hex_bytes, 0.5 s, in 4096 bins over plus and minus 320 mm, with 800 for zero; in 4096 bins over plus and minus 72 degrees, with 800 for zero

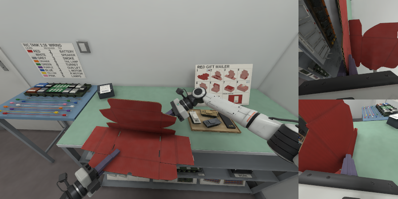R 37 448 370, -78 61 -15, -1 23 97, 0. L -157 525 251, 56 14 81, 1 -99 16, 6. Base. Head 2 38. Camera 532, 0 61 79, 100 0 0

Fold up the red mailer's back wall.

7CF7118A26AE6EB7B6FFD8028067FD7157FD875FFF800800800800800
